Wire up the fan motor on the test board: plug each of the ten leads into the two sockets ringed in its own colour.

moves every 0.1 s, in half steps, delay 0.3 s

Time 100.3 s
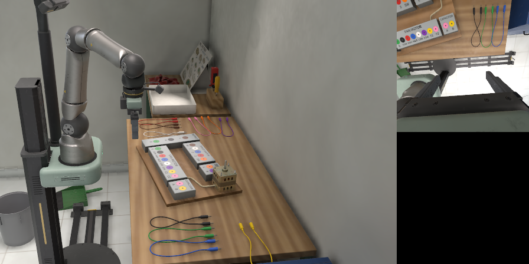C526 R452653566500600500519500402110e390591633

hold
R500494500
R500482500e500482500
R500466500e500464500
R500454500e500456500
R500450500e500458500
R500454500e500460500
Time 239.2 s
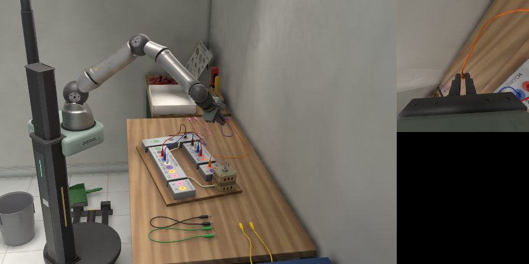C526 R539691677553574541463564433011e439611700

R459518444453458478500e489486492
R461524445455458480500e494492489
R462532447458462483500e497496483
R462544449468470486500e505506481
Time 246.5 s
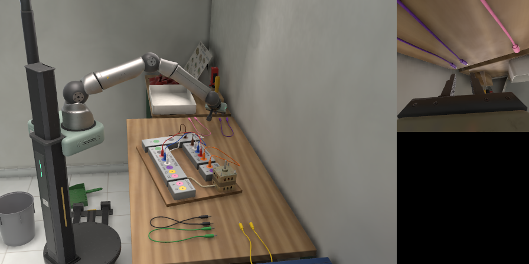C526 R541721778526564572406499534033e447639731

R507544532
R507548532
R508544524
R506530515
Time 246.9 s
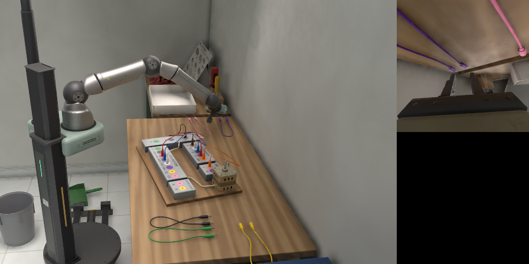C526 R542726781526564572406500534033e448644732

R503516507
R500508502
R500508502
hold
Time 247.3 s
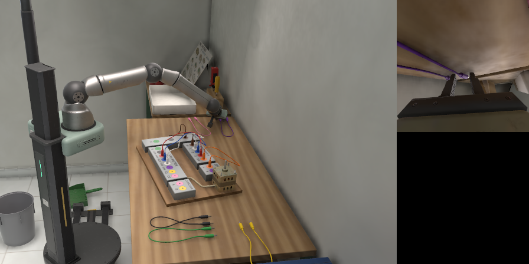C526 R543735786526564572406500534033e450653733

hold
R500508502500500500468
hold
hold
hold
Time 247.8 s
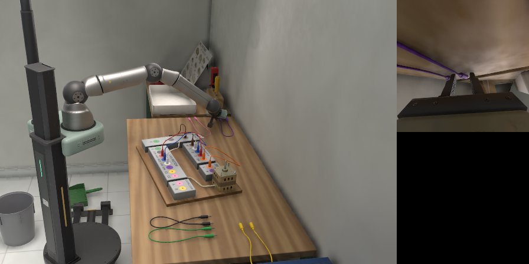C526 R543735786526564572406500534033e450653733

hold
hold
hold
R502494500
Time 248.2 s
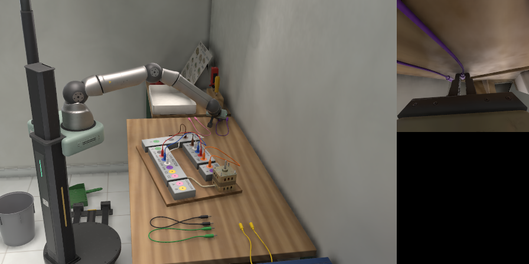C526 R543735787526564572406500534011e450653733

R502476500
R502442502498500500500e488464510
R503414505498498498500e480450511
R505390507495496493500e478438508
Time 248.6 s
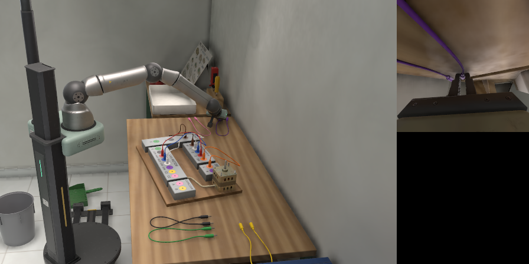C526 R543734787526564572406500534011e450652733

R505374505492492486500e472432507
R503364509488486478500
R503364507482482473500
R499364506481478470500
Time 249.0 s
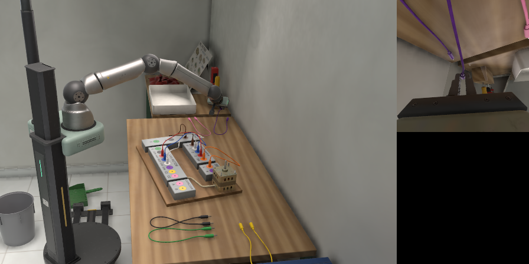C526 R544713788527565571405505532011e446642735

R493364503479476468500
R486366498479476468500
R483366491477476468500e461444501
R487366483477476468500e466454498
